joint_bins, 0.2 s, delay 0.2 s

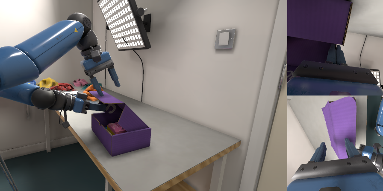R joints -37 5 118 -16 -101 -59, 462 -4 206, 45 0 -89, -89 0 -45, 61. L joints -33 -20 96 -85 -31 92, 474 97 102, 97 -1 -25, 2 100 1, 6. Torso joints 719. Base. Camera 239 -578 311, 54 82 -20, 84 -54 7

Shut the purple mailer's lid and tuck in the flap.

135 135 114 138 125 125 168 127 128 128 128 127 128 1 128 128 128 128
